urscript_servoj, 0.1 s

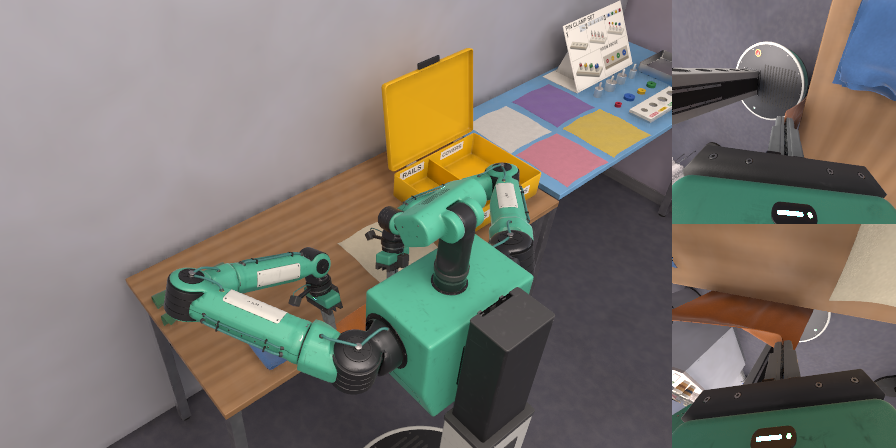R joints 75 49 -87 130 99 -78 -117, 354 -121 111, -33 26 -91, 21 -92 -34, 2. L joints 101 33 -114 126 107 -70 -6, 355 103 111, -34 0 -94, 94 -1 -34, 2. Torso joints 619. Base. Camera -558 769 1519, 59 -45 -67, -61 -79 -1
servoj([1.3133, 0.8494, -1.5261, 2.2618, 1.7236, -1.3586, -2.0493]) # right
rq_move(251) # right
servoj([1.7603, 0.5759, -1.9910, 2.1981, 1.8752, -1.2294, -0.1016]) # left
rq_move(251) # left
set_torso([0.619])
set_base([0.000, 0.000, 0.0000])

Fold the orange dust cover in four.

servoj([1.3070, 0.8403, -1.5323, 2.2430, 1.7190, -1.3618, -2.0477]) # right
rq_move(255) # right
servoj([1.7470, 0.5743, -1.9964, 2.1828, 1.8660, -1.2280, -0.1133]) # left
rq_move(254) # left
set_base([0.000, 0.000, -0.0001])
